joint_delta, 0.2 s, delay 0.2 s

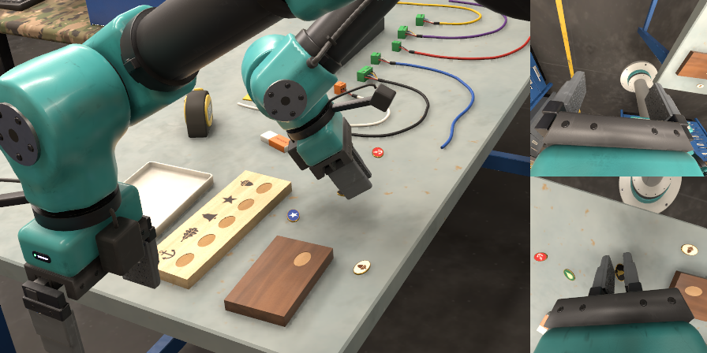R joints -22 59 84 -17 78 11, 604 -41 872, -45 -20 -87, -43 90 1, 17. L joints 6 30 92 -24 58 6, 629 419 1004, 0 0 -100, 0 -100 0, 94. Camera 198 801 1452, 47 -72 -52, -86 -50 -9

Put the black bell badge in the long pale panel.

R529535344685517815497
